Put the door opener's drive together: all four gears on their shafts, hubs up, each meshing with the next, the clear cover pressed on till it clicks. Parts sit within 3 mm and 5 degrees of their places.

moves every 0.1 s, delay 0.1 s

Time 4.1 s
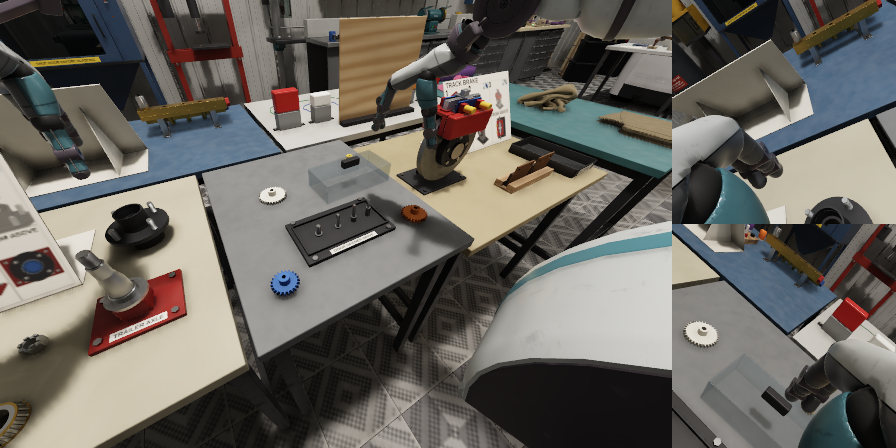C542 R537554386500600501429500571119t521486652i530630654m506630655e646480301 L392545341500600501571500429119t522514652i530370654m506370654e366532223

hold
B495500500
B482500500
B466500500
B455500500
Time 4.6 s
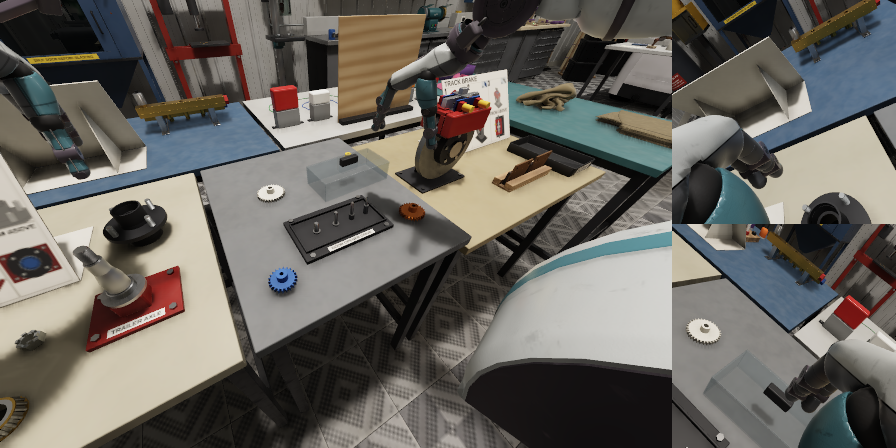C542 R537555386501600500429500571119t521486652i530630654m506630655e647480300 L392546340501600500571499429119t522514652i530370654m506370654e367531221

B451500500
B457500500
B471500500
hold
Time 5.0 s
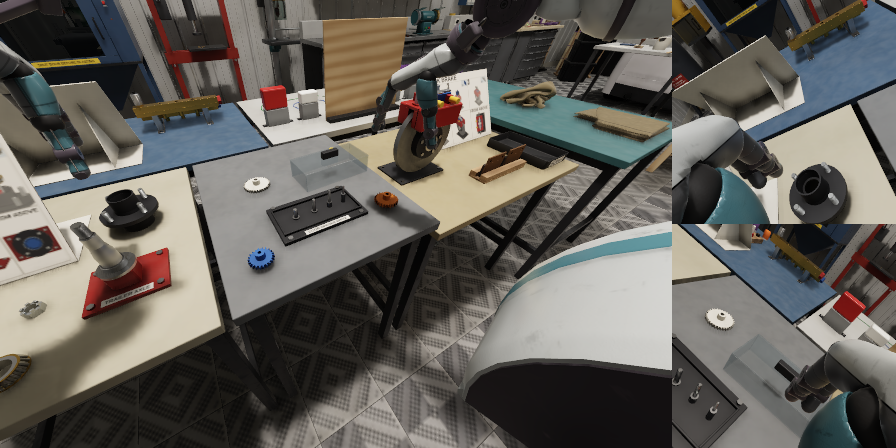C541 R537554387500600501429499571119t521486652i530630654m506630655e645481302 L392544341500600501571501429119t522514652i530370654m506370654e364532224

hold
hold
hold
hold
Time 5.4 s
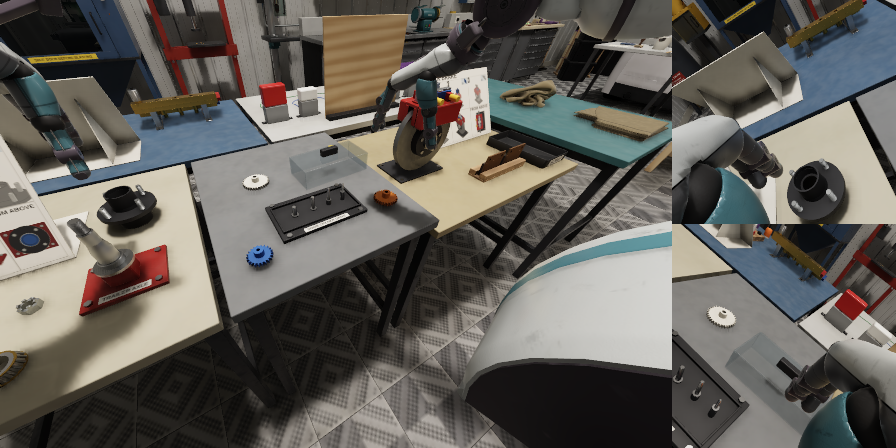C542 R537554386500600501429500571119t521486652i530630654m506630655e647480300 L392545340501600500571500429119t522514652i530370654m506370654e366531222

hold
hold
hold
hold
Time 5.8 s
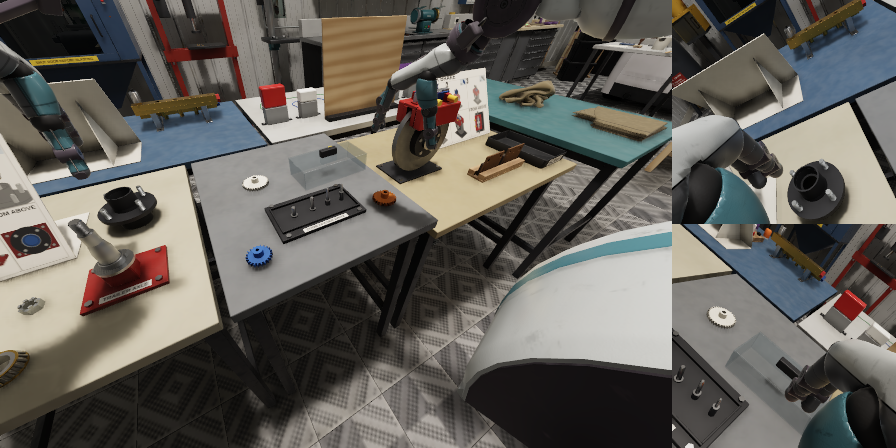C542 R537554386500600501429499571119t521486652i530630654m506630655e646480301 L392545341500600501571500429119t522514652i530370654m506370654e366532223

hold
R491503502500502500500t500502501i500498501m500498500
R480506505500504500500t500505501i500495501m500494500
R468511509500506500500t500508501i500492501m500491500
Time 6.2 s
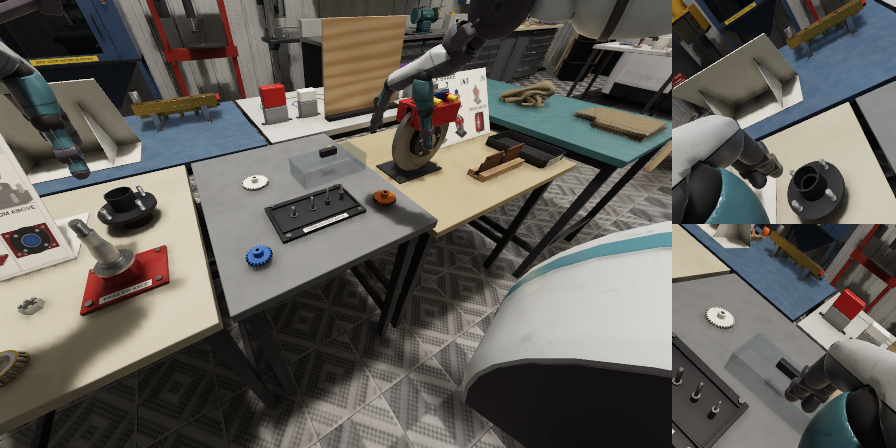C542 R532555387500600501431500573118t521489653i530627654m506628654e643479305 L392544341500600501571500429119t522514652i530370654m506370654e365532223

R461513511500508500500t500510501i500490500m500490500
R459514511500508500500t500511500i500490500m500489500e475503540
R460513511501508500500t500511500i500490500m500489500e475508541
R462512510501508501500t500511500i500490500m500489500e472505537
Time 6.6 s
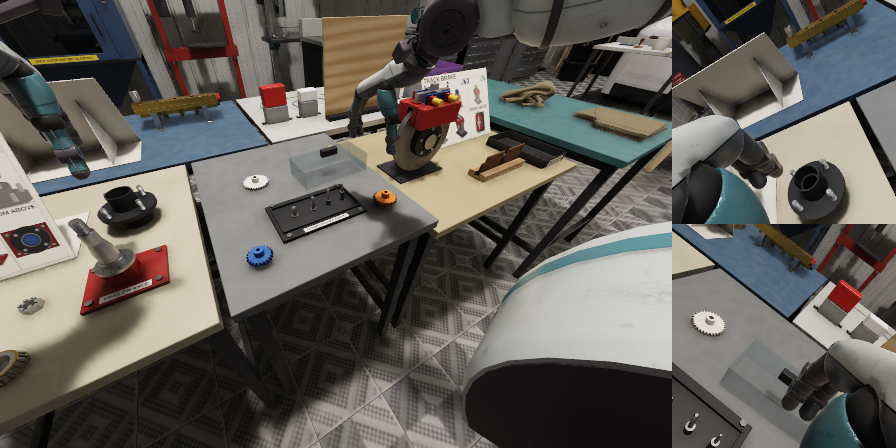C542 R516561392501600500440500580092t522502653i530614655m506615654e632479321 L392545341500600501571500429119t522514652i530370654m506370654e366532223

R463511509501508501500t500511500i500489500m500489500
R464511509501507500500t500511500i500489500m500489500
R464511510501507500500t500511500i500489500m500489500
R464511510500508501500t500510500i500489500m500489500e458487524
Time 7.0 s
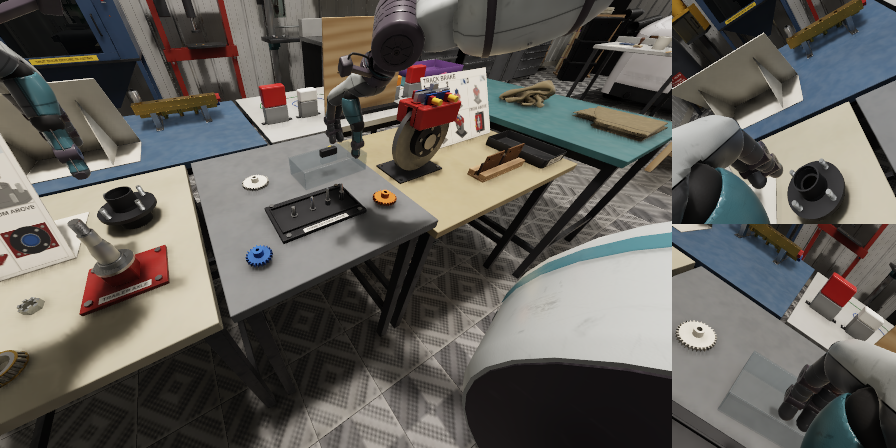C542 R500565396501600500450500586065t522515653i530601655m506601655e617477334 L392545341500600501571500429119t522514652i530370654m506370654e366532223

R462512510500508501500t500509500i500489500m500489500
R460512511501508500500t500509500i500489500m500488500
R457513512501509500500t500509500i500494500m500495500
R454514513501509501500t500503500i500495500m500495500
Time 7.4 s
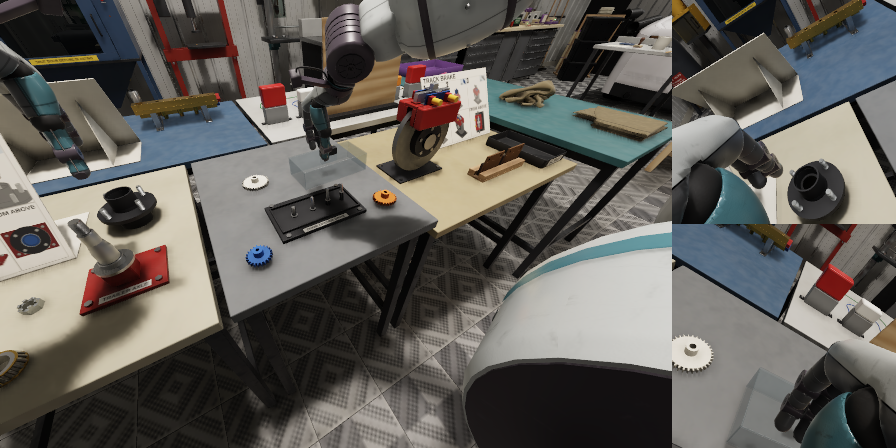C542 R483571400501600500461500592041t522526653i530588655m506588655e594470343 L392545341500600501571500429119t522514652i530370654m506370654e366532223

R452515513501509501500t500503500e442498521
R452515513501510501500t500500499m500499500e447510524
R452515513501510501500t500510498i500493498m500497499e454523527
R452515513501509500500t500501500i500500499m500499500e455527526
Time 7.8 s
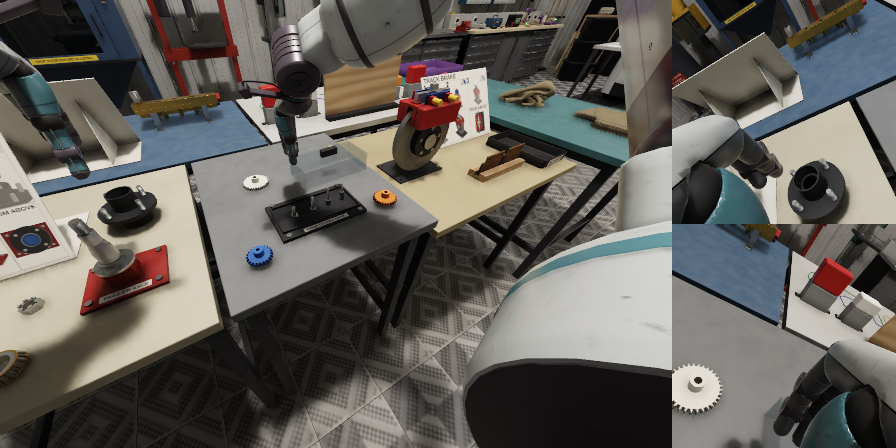C542 R462577405500600500475500597035t522529653i530584654m506586654e571473353 L392545341500600501571500429119t522514652i530370654m506370654e366532223

R453515513500509500500t500502500i500498500e455530524
R452514513501510501500t500498501i500504501m500501500e456534522
R454515512501510501500e459539521
R460515511501508501500e464537517
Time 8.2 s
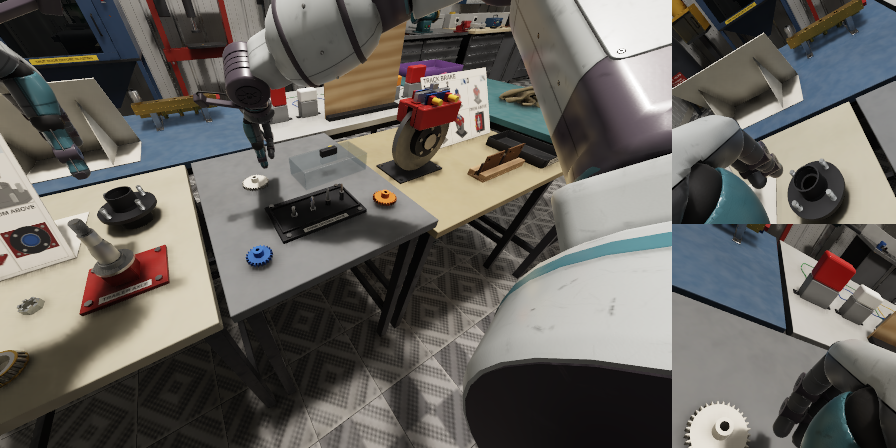C542 R442583410501600500489500599034t521531653i530585654m506586654e551488363 L392545341500600501571500429119t522514652i530370654m506370654e366532223

R468514509501506501500e471533513
R482513504e484526509
R494511502501501500500e495518506
R499507501
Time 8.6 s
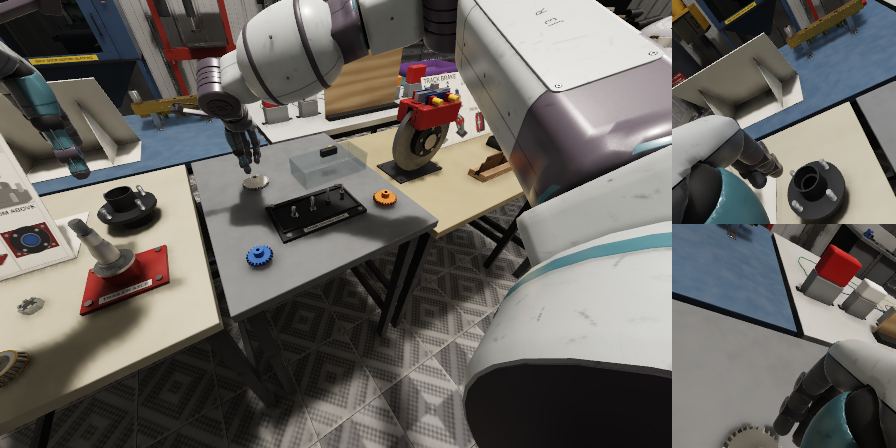C542 R433589413501600500495500600034t521531653i530586655m506586654e543499367 L392545340500600501571500429119t522514652i530370654m506370654e366532223

R500503500
hold
hold
hold
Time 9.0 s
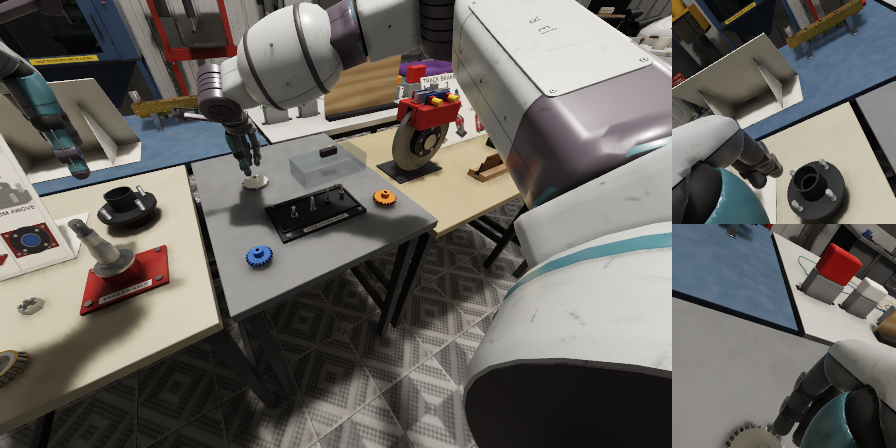C542 R433590413500600501495499600034t521531653i530586655m506586654e543500367 L392545341500600501571500429119t522514652i530370654m506370654e366532223

hold
R500505502t500502500i500498500m500499500
R499511505t500501500i500499500m500501500
R498516506t500505499i500497499m500499500
R498518506500499501500t500501500i500499500
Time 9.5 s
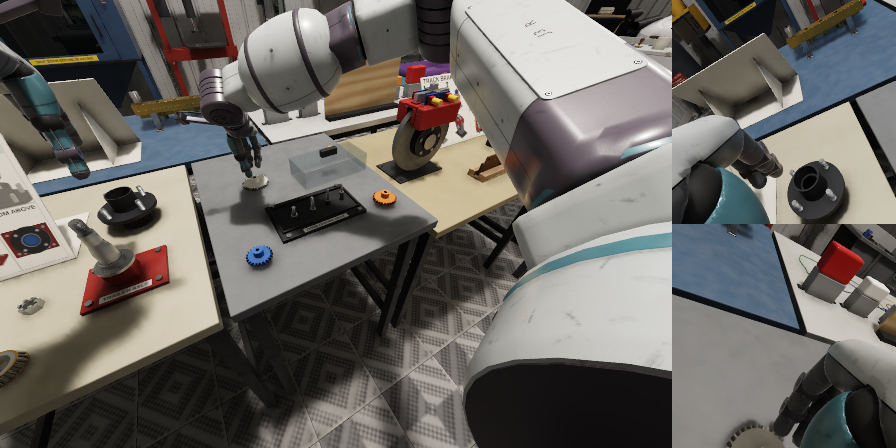C542 R432594415500600500495500600032t522532653i530584654m506586654e541501367 L392545341500600501571500429119t522514652i530370654m506370654e366532223

R499518505m500501500
R500516504t500504500i500498500m500499500
R500513502t501510498i500493499m500497500
R500510500t501513497i500491498m500495499
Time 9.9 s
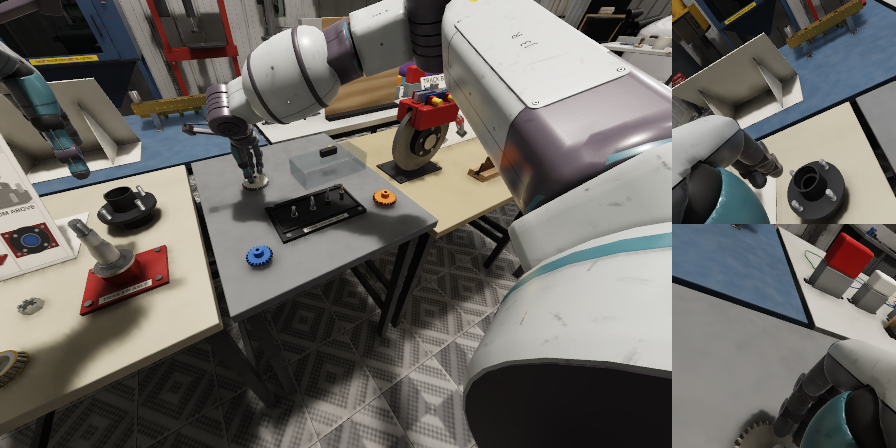C542 R432601416500600500494500600025t522537653i530581654m506585654e540505368 L392545341500600501571500429119t522514652i530370654m506370654e366532223

R499505500t500497500i500501500m500499500
Rt499492502i500504501m500500501
Rt499491502i500505501
Rt500498501i500501501m500499500
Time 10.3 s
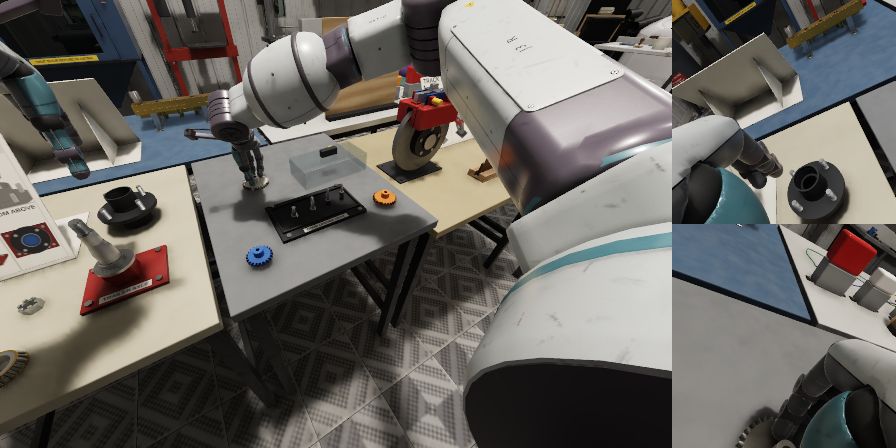C542 R432602416500600501494499600028t521534653i530582654m506583655e540505368 L392545341500600501571500429119t522514652i530370654m506370654e366532223

Rt500505500i500496500m500496500
Rt500506500m500494500
Rt500506500i500494500
Rt500505500i500495500m500495500
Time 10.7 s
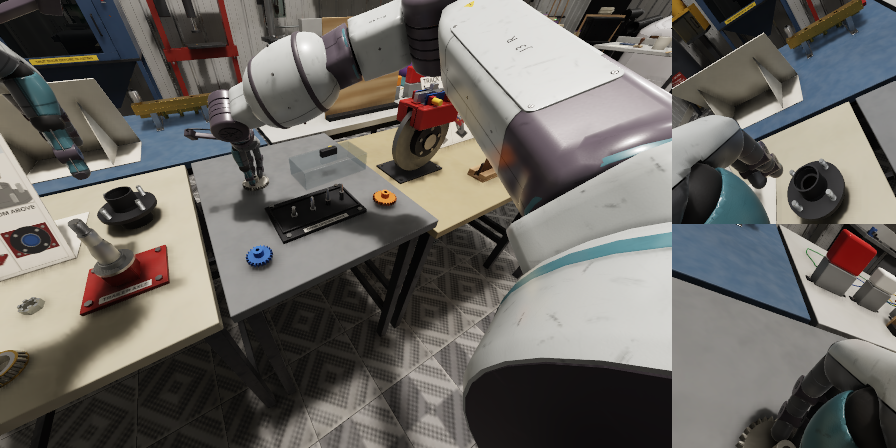C542 R432602416499600501494499600018t521539653i530578655m506578655e540505368 L392545341500600501571500429119t522514652i530370654m506370654e366532223

Rt500504500i500495500m500494500
Rt500499500i500500499m500494500
Rt500502499i500498499m500499499
Rt501508498i500495499m500499499
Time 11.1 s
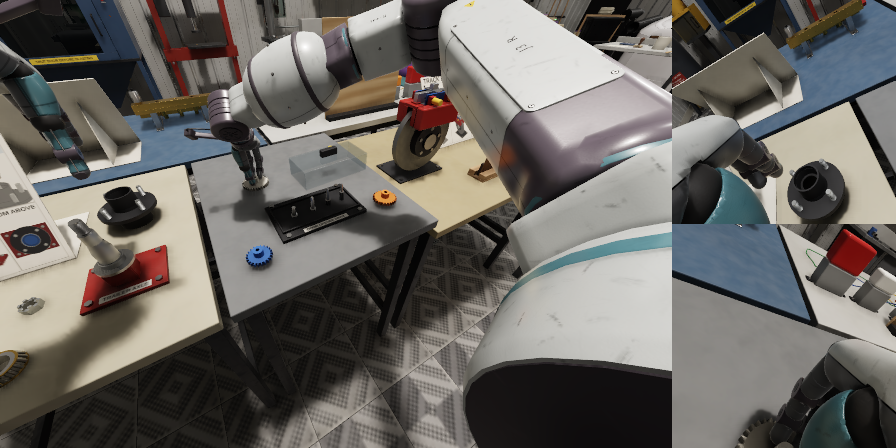C542 R432602416499600501494499600016t521538654i530576654m506574655e540505368 L392545341500600501571500429119t522514652i530370654m506370654e366532223

Rt501513496i500492498m500499498
R501498499t501511498i500494499
R503490497t501511497i500493498m500497499
R506481494
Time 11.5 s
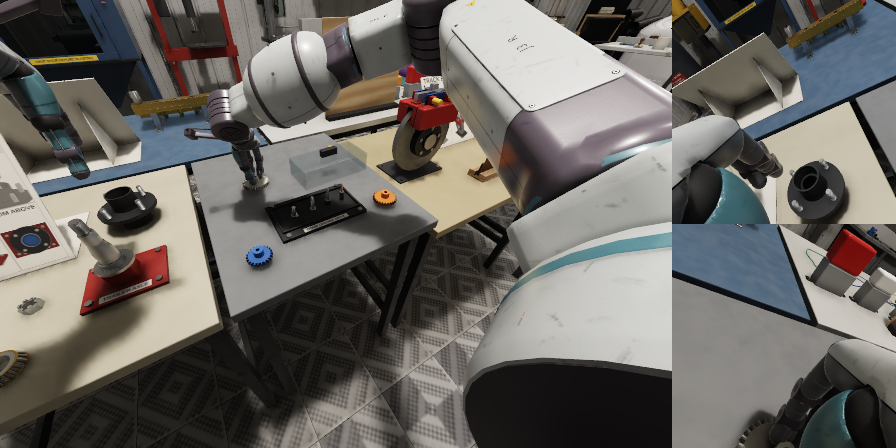C542 R432601416499600501494499600013t522541653i530575655m506575654e541504368 L392545341500600501571500429119t522514652i530370654m506370654e366532223

R516479483
R527483470500499500500m501496498
R533487463500498500500t501511497i499491497e540493498
R535489461t501512497m501495498
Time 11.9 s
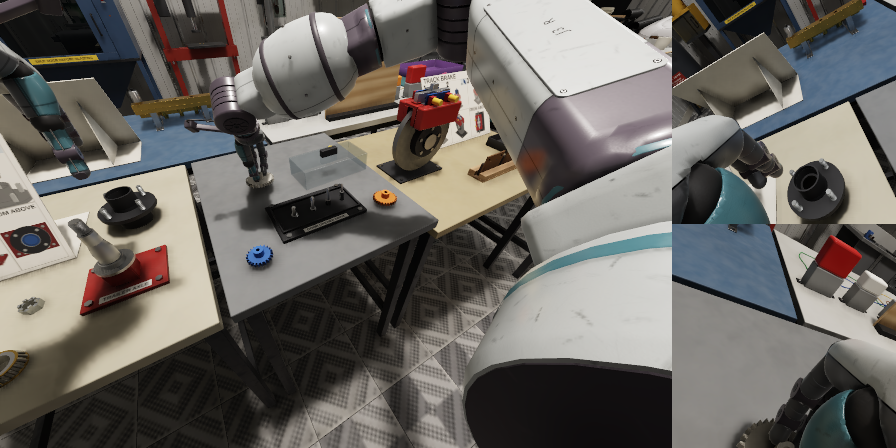C542 R442593405499600502493498600012t522542653i530575655m506575655e554500367 L392545341501600501571500429119t522514652i530370654m506370654e366532223

R536491460499499499500t501513496i499490497m500495498
R536491459499498499500i499491497
R536491459
R536491460499499499500
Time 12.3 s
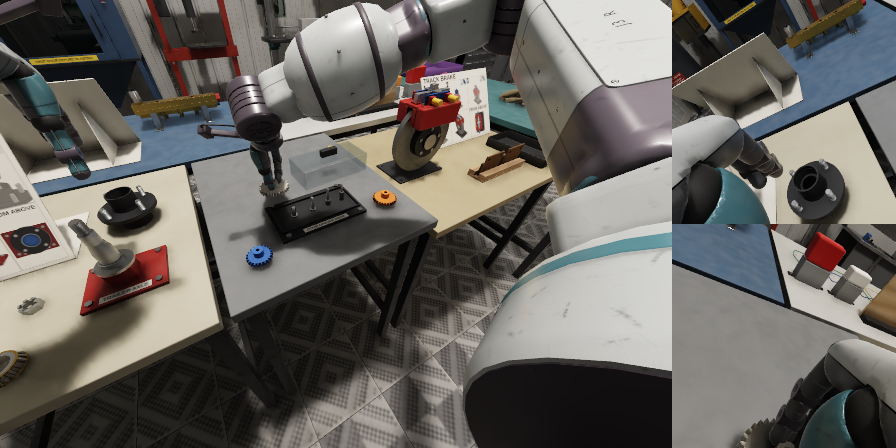C542 R458589388498600502491498600012t522542653i530574655m506575654e571498365 L392545341501600501571500429119t522514652i530370654m506370654e366532223

R533493463499499499500e534505494
R528496468
R518503480498499499500
R508508491
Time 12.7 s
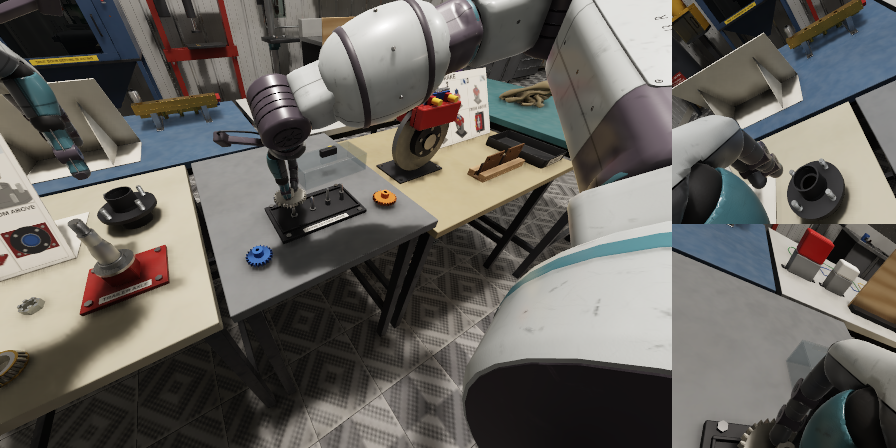C542 R469587375498600501489499599012t522542653i530574655m505575654e583500363 L392545341500600501571500429119t522514652i530370654m506370654e365532223

R502508497
R500505499
R500502500500500499500
hold
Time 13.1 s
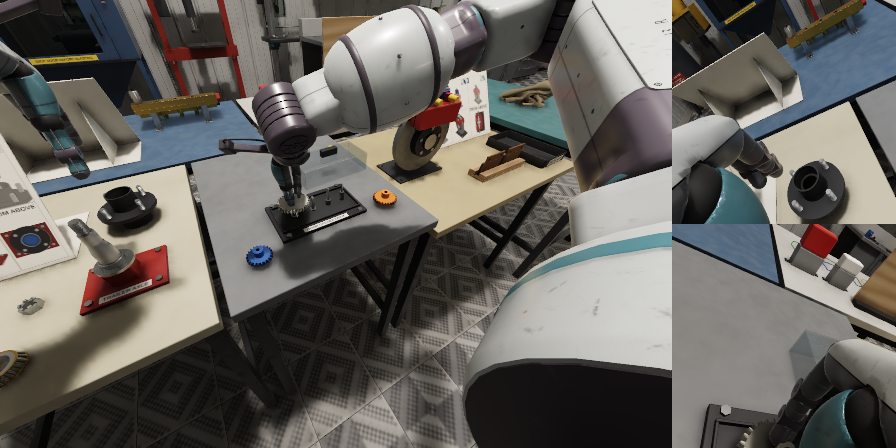C542 R470590374499600500489499599012t522542653i530574655m505575654e583500363 L392545341500600501571500429119t522514652i530370654m506370654e366532223

hold
hold
R500503499501500502500
R499505498502500503500
R500505498
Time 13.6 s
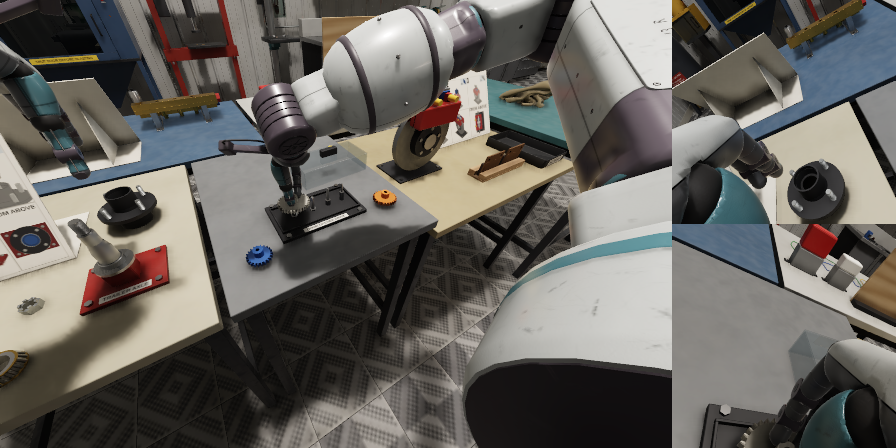C542 R470590374498600501489498599012t522542653i530574655m505575654e583501363 L392545341500600501571500429119t522514652i530370654m506370654e366532223

R500505499
R500506500
R500506500
R500508500
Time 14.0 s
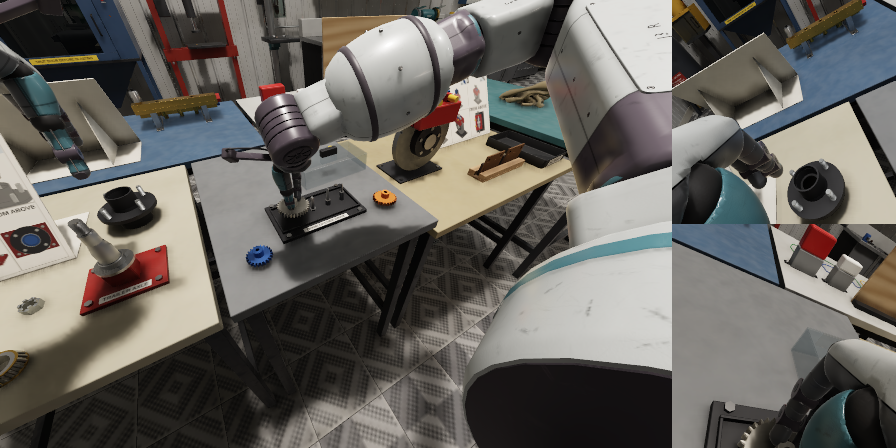C542 R470593374497600502489497599012t522542653i530575655m505575654e582502364 L392545341500600501571500429119t522514652i530370654m506370654e366532223

R500510500
R500511500
R500509500
R500506500
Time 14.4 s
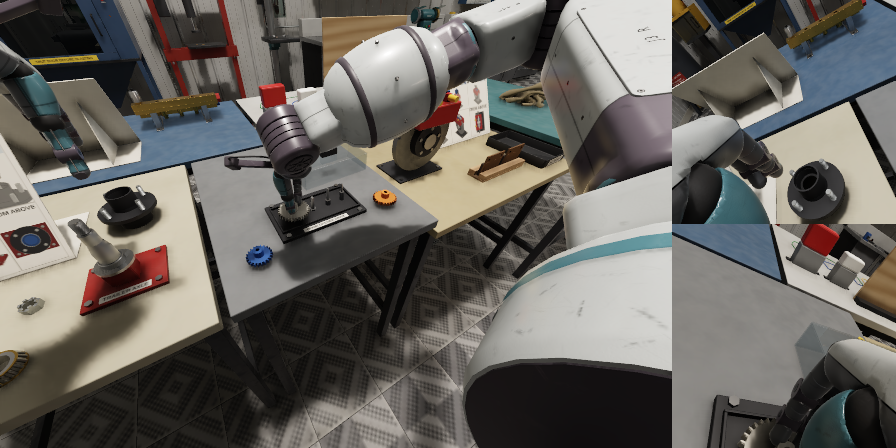C542 R470597374497600502489497599012t522542653i530575655m505575654e581503365 L392545341500600501571500429119t522514652i530370654m506370654e366532223

R500504500t500513496i500490496
hold
hold
hold
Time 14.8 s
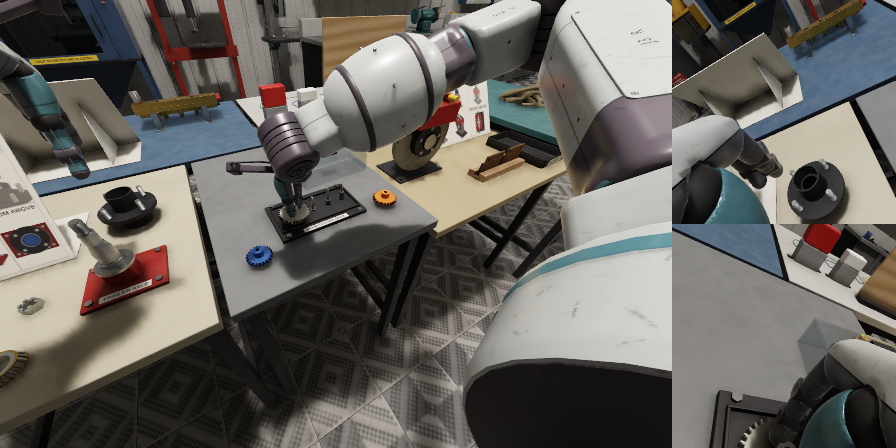C542 R470598374497600502489497599012t521542653i531574654m505575654e581503365 L392545341500600501571500429119t522514652i530370654m506370654e366532223

Rt500506498i499495499m500498499
Rt501500500i500501500m500499500
Rt500499500m500501500
Ri500501500
Rt500499500i500501500m500501500
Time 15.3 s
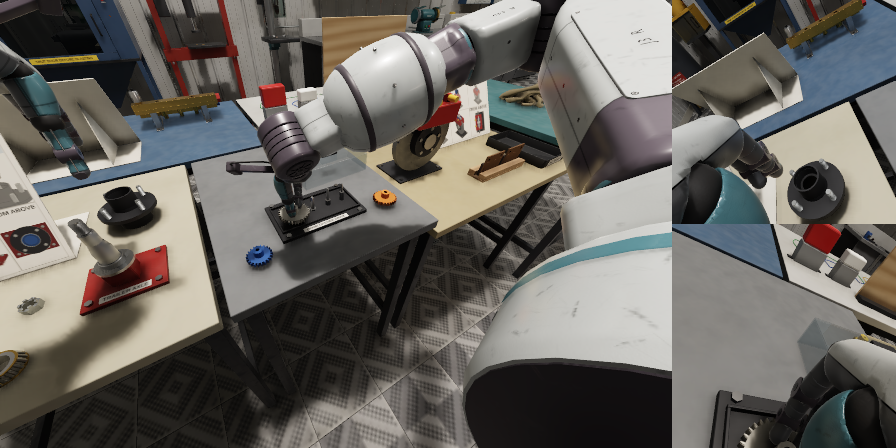C542 R470598374497600502489497599015t522540653i531576654m505576655e581503365 L392545341500600501571500429119t522514652i530370654m506370654e366532223

Rt500499500i500501500m500502500
Rt500496500i500504500m500505500
Rt500495500i500504500
Rm500503500
Ri500499500
R501495500t500495500i500502500m500502500
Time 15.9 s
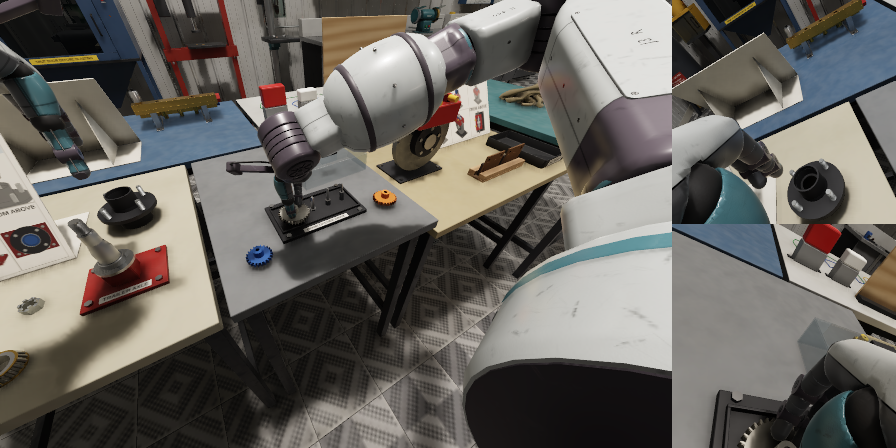C542 R470598374497600502489497599024t521536653i531580654m505581655e581503365 L392545341500600501571500429119t522514652i530370654m506370654e366532223

R502485500t500491500i499505500m500505500
R507476502501501500500t500494500
R518471505500503500500t500498500
R530476509499506500500
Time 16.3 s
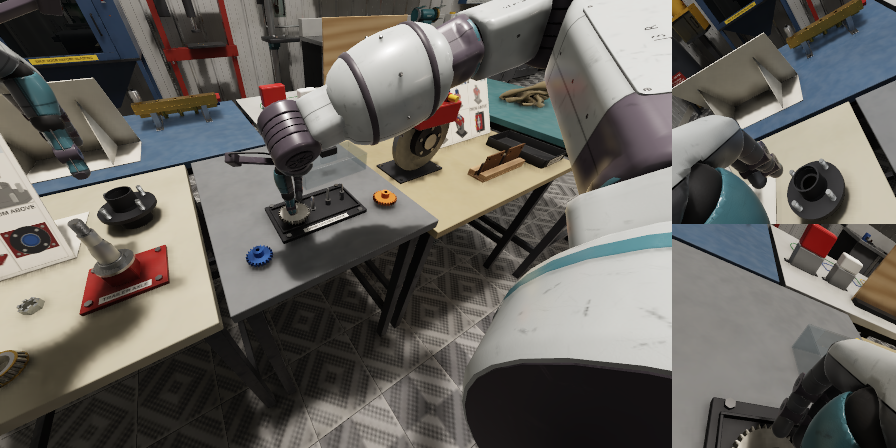C542 R472591374497600503490497599035t521529653i530584654m505585655e587502362 L392545341501600501571500429119t522514652i530370654m506370654e366532223

R541487512499507500500i500501500e544519488
R547496515500507499500e547529487
R549500516500507499500
R548501515499508499500
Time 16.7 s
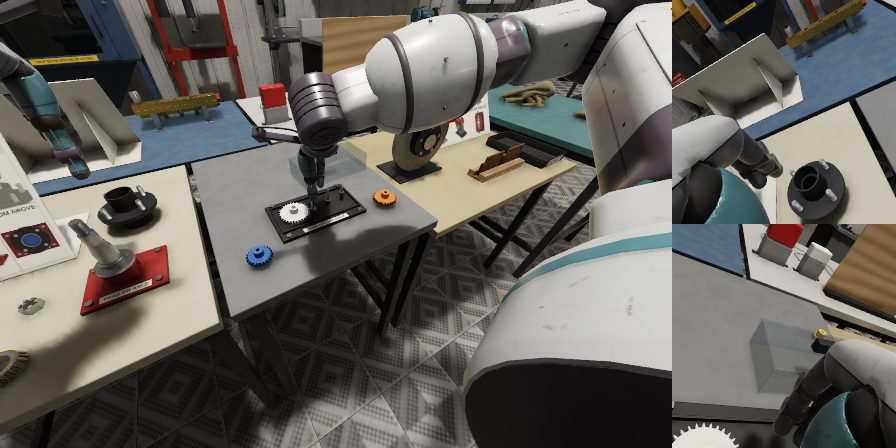C542 R489586380497600502500498600035t521530653i530586654m505586655e608513357 L392545341500600501571500429119t522514652i530370654m506370654e366532223

R548501514499508499500
R547500514500508498500
R548500515500508498500
R548501515500507499500
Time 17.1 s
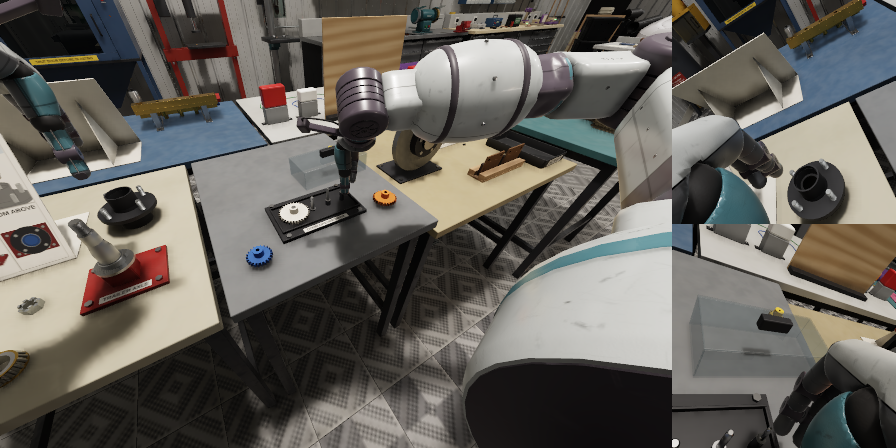C542 R510586386498600501512499599035t522530653i530586654m505586655e625530348 L392545341500600501571500429119t522514652i530370654m506370654e366532223

R547501515500507499500
R542504513500507498500
R534510510500506498500
R522514507
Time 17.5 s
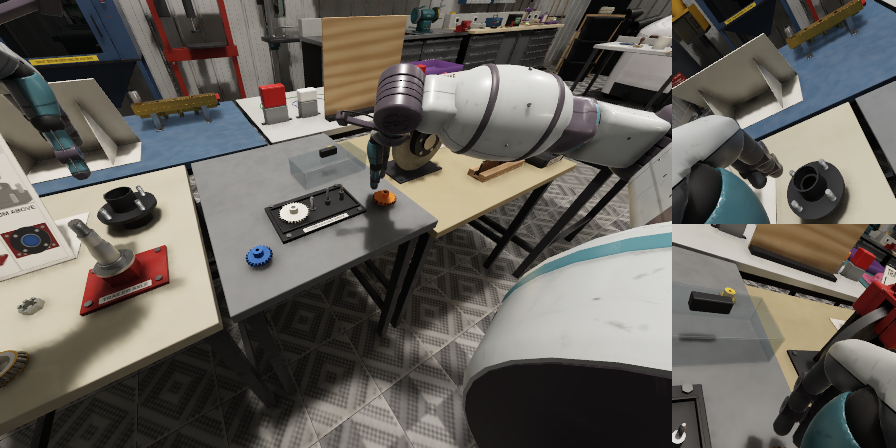C542 R529587392499600501522499598035t521530653i530586654m505586655e636549337 L392545341500600501571500429119t522514652i530370654m506370654e365532223

R510513504500501499500
R503509502
R500505500
R500503500
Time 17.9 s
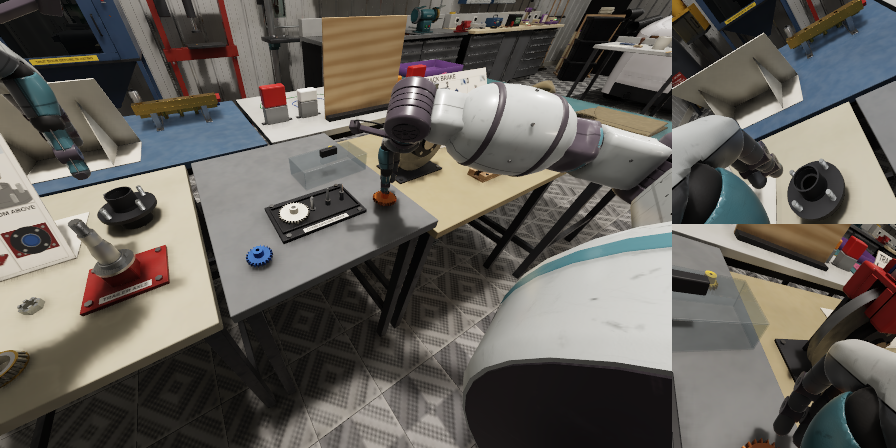C542 R534592394500600501524500597035t522530653i530586654m505586655e638552335 L392545341500600501571500429119t522514652i530370654m506370654e366532223

R500501500
hold
hold
R500505499t500503500i500497500m501497500
R501510499500501500500t500502500i500499500m501499500
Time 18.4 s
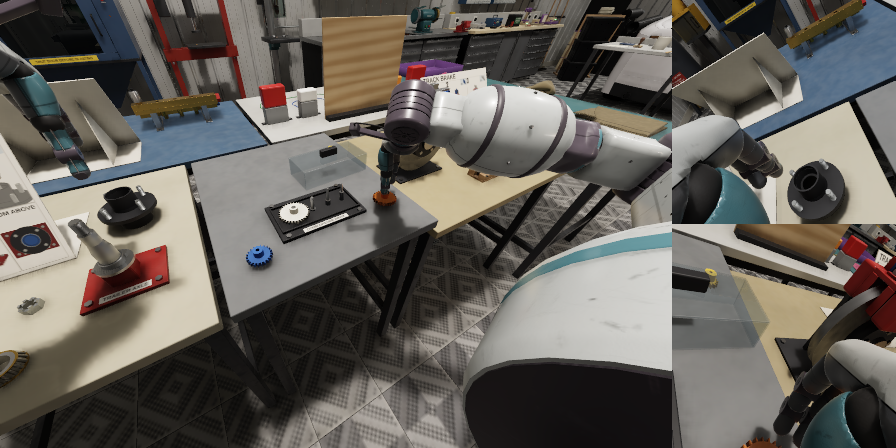C542 R533593394500600501524499597035t522530653i530586654m505586655e638552335 L392545341500600501571500429119t522514652i530370654m506370654e366532223

R502514499t500507499i500496499m500497499e502499498
R501514500t500502500i500499500m500498500
R500511500t500502500i500498500m500498500
R500507500t500506499i500496500m500497500
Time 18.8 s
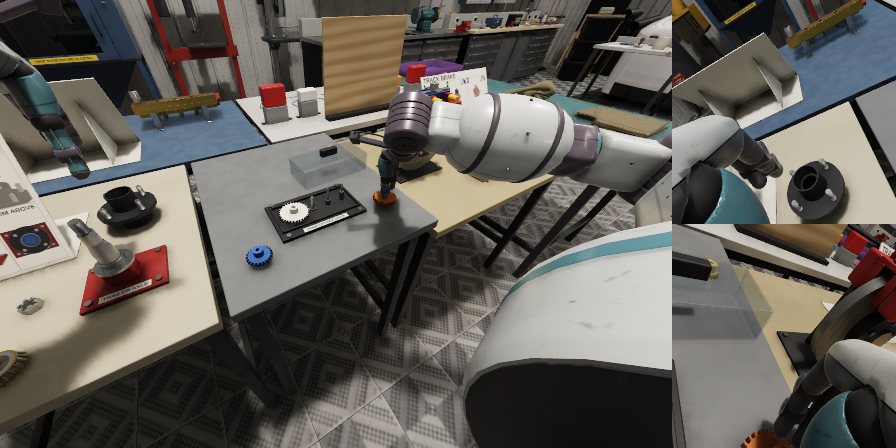C542 R534598393500600501525499597027t522535653i530583654m506583654e639552335 L392544340500600501571500429119t522514652i530370654m506370654e366531223

Rt500499500i500499500m499500500
R500502499m500501500
hold
Rt500502501i500498501m500496500
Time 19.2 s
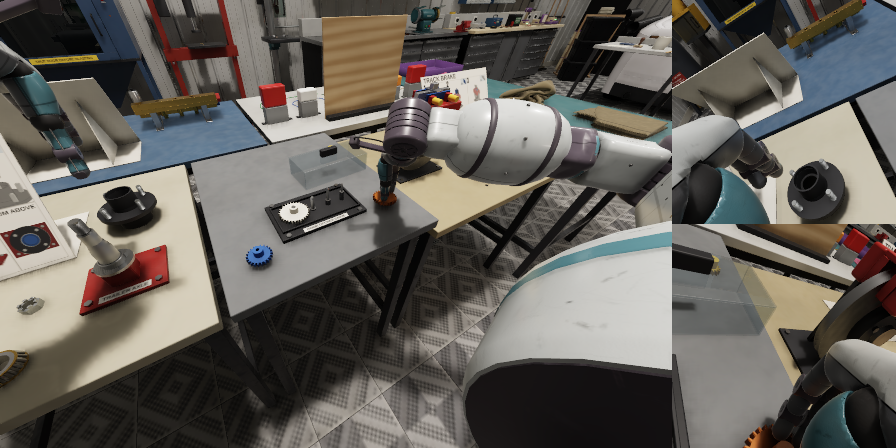C542 R534600393500600501525499597026t522535653i530581654m505582654e639552334 L392544341500600501571500429119t522514652i530370654m506370654e366532223

Ri500496500m500495500
Rt500504500m500495500
Rt500505500i500494500m500495500
Rt500505500m500495500
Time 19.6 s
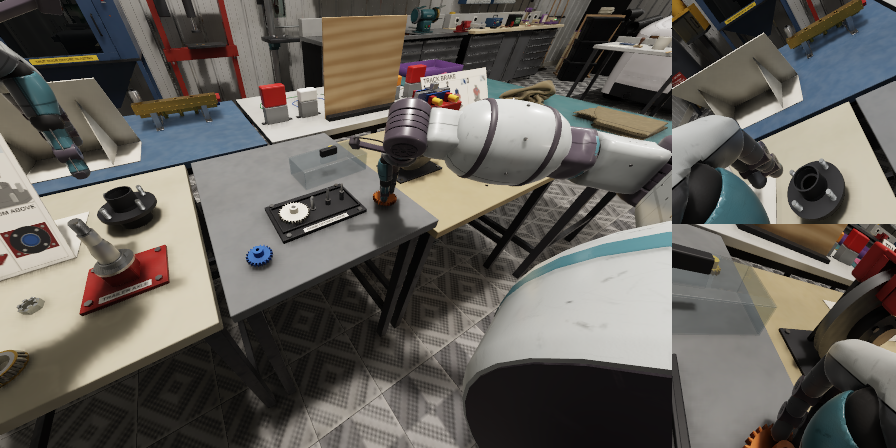C542 R534599393500600501525499597020t522537653i530578654m506577654e639552334 L392544341500600501571500429119t522514652i530370654m506370654e366532223

Ri500501500m500495500
Rt500499500m500495500
Rt500504499i500495499m500499500
Rt500509497i500491498m500498498
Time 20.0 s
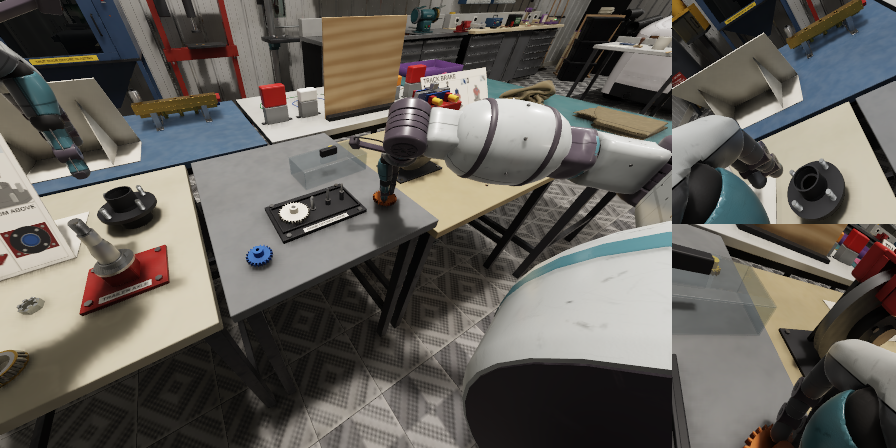C542 R534599393500600501525499597016t522539654i530578655m505573655e639552334 L392544341500600501571500429119t522514652i530370654m506370654e366532223

Rt500511497
R500495500t501511497i500492498
R500485501t501511497m501497499
R495474500500499500500
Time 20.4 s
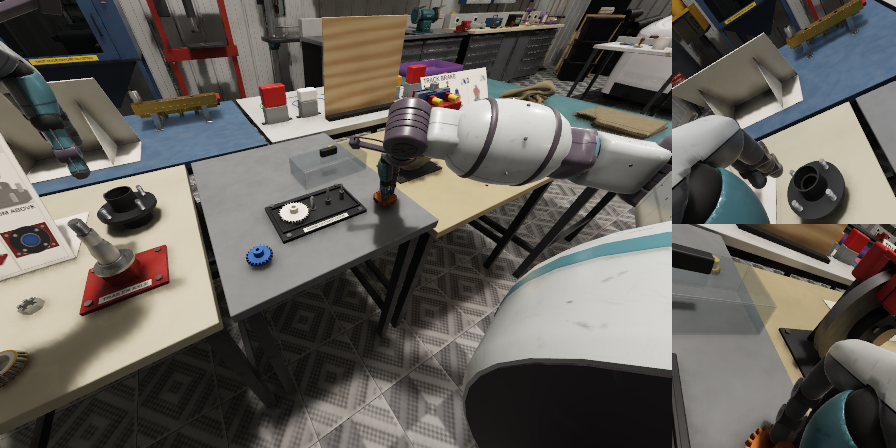C542 R534598393500600501525499597013t521540653i530575655m505573654e639552334 L392544340500600501571500429119t522514652i530370654m506370654e366532223

R487465498500497500500t501511497i499492498
R475465495500494500500
R464473492500492500500t502512497
R456483490500491500500i499491497
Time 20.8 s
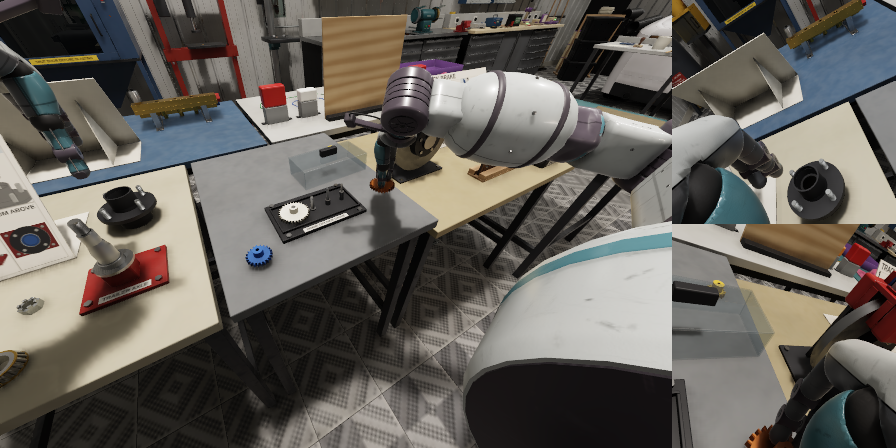C542 R526584392499600501519499598013t521540653i530575655m506573654e633541341 L392544341500600501571500429119t522514652i530370654m506370654e366532223

R452490489500491500500t502513497
R451493489499491500500t502514496i500490496m500496498
R451494488499491500500
R451494489500491501500i500490497e462459519
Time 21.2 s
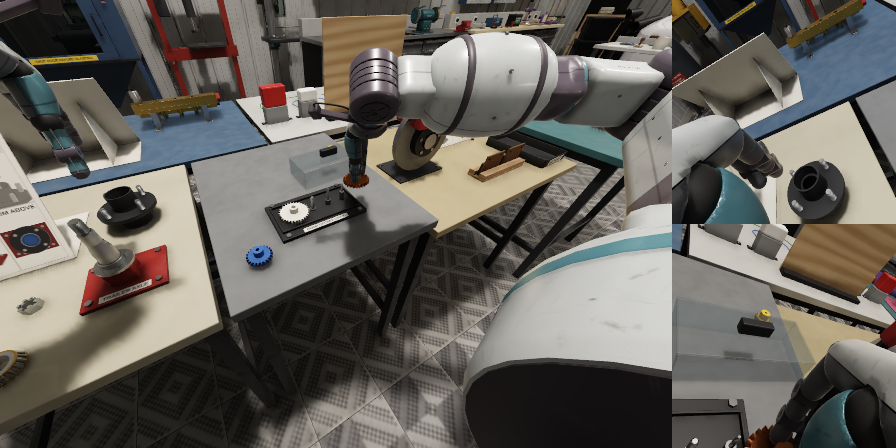C542 R506580387500600501505499600013t522541653i530575655m506573654e618519352 L392544341500600501571500429119t522514652i530370654m506370654e366531223

R451494489500491501500e461464517
R456499490500491501500e463471514
R464506492500493501500e469480511
R476511495500496501500
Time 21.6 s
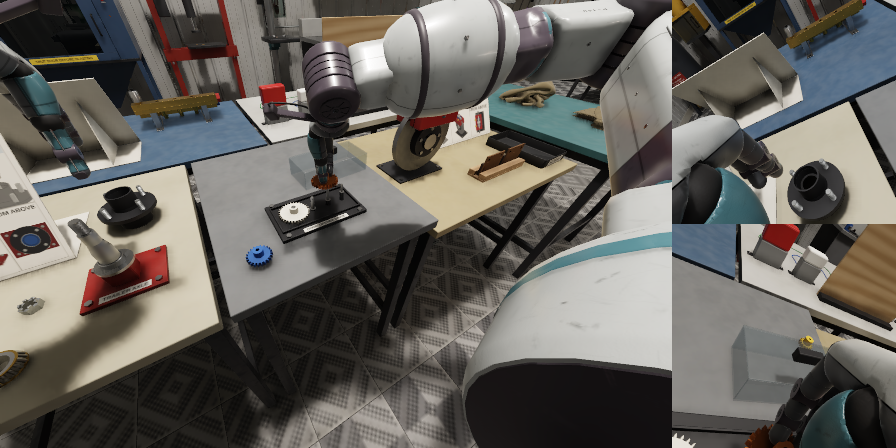C542 R487579382500600501492499600012t522541653i531575655m506573654e602506358 L392545341500600501571500429119t522514652i530370654m506370654e366532223

R489511498
R498509500
R500505500
R500502500
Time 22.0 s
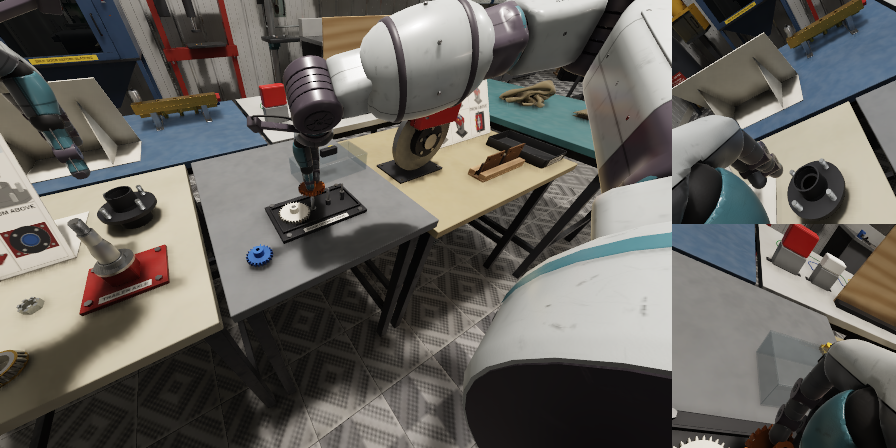C542 R482583381500600501490499600012t522541653i531575655m506573654e598505359 L392544340500600501571500429119t522514652i530370654m506370654e366531223

hold
hold
hold
hold
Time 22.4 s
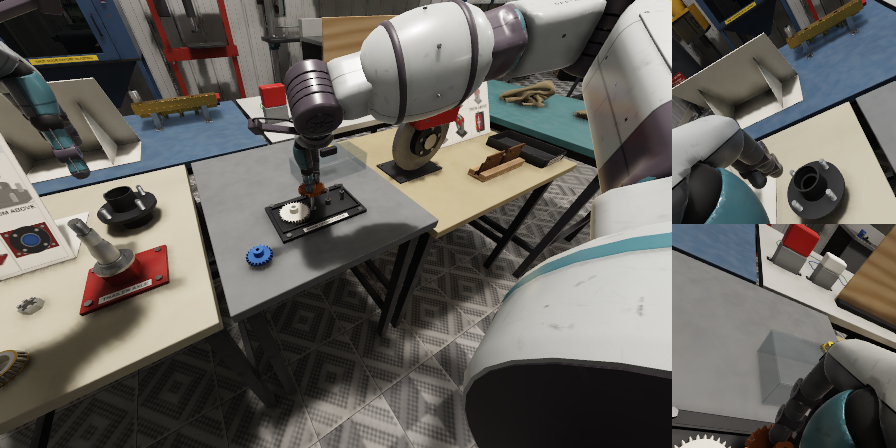C542 R482583381500600501490499600012t522541653i531575655m506573654e598505359 L392544341500600501571500429119t522514652i530370654m506370654e366532223

R501503500500500503500
R501505499501500505500
R501506499501500504500
R501505500
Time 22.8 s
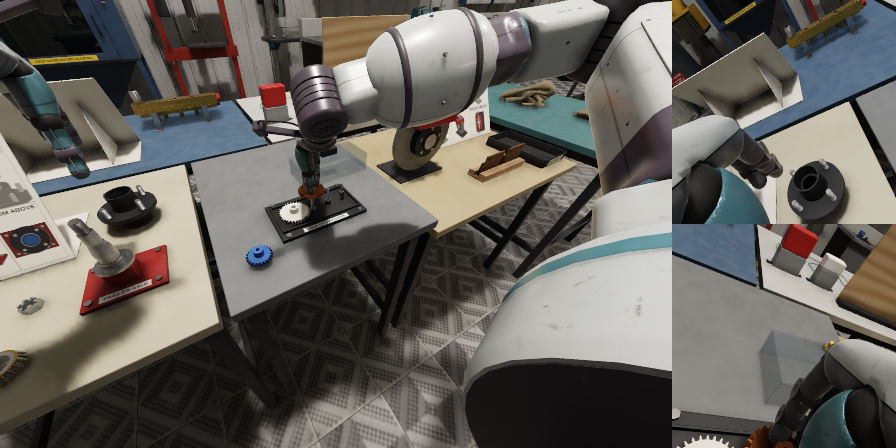C542 R482585381495600502490497599012t522541653i531575655m506573654e601508359 L392544340500600501571500429119t522514652i530370654m506370654e366532223

R500506500i499489496
R500507500
R500509500
R500511500
